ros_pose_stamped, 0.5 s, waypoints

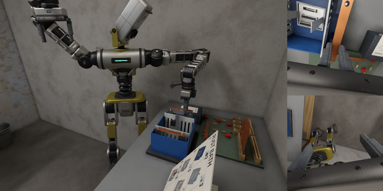R 313 -255 564, 0 0 -100, 0 -100 0, 110. L 300 360 181, 1 0 -100, -88 48 -1, 17. Base. Camera 1070 90 601, -92 4 -39, 5 100 -2
right_pose: {position: {x: 0.3132, y: -0.2552, z: 0.5645}, orientation: {x: -1.000, y: 0.001, z: 0.000, w: 0.000}}
right_gripper: {position: 0.1100}
left_pose: {position: {x: 0.2998, y: 0.3603, z: 0.1812}, orientation: {x: -0.510, y: 0.860, z: -0.004, w: 0.001}}
left_gripper: {position: 0.0169}
base: {forward: 0.0000, left: 0.0000, turn_left: 0.000}

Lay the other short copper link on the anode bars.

left_pose: {position: {x: 0.3004, y: 0.3597, z: 0.1728}, orientation: {x: -0.510, y: 0.860, z: -0.004, w: 0.001}}
left_gripper: {position: 0.0000}
